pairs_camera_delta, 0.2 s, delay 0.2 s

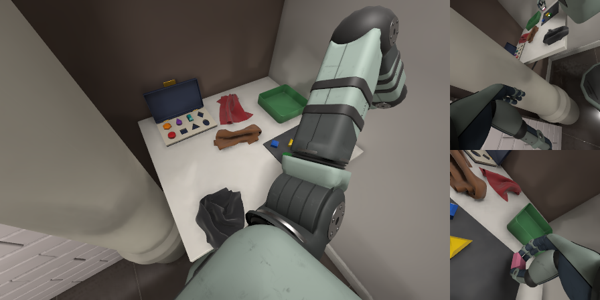R 336 -107 688, -1 58 81, -39 -75 54, 21, tips 13 21 104, 20 55 105, 5 54 105, -8 35 51. L -386 352 224, 0 58 82, -16 81 -57, 81, tips 13 10 103, 18 -89 104, 3 -90 105, -11 -90 102. Base. Head -46 54. Camera 552, 0 -58 -81

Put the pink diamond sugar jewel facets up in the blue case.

R: position x=-56 y=-32 z=-25 rotation rx=+0.0 ry=+3.5 rz=+4.7 grip=-14 thumb thumb_x=+0 thumb_y=+5 thumb_z=-1 index index_x=+0 index_y=-1 index_z=-1 middle middle_x=+0 middle_y=-3 middle_z=-1 ring ring_x=+0 ring_y=+0 ring_z=+0 | L: position x=-1 y=+0 z=+0 rotation rx=+0.1 ry=+0.1 rz=-0.1 | base forward=+0 left=+0 turn_left=+0.0
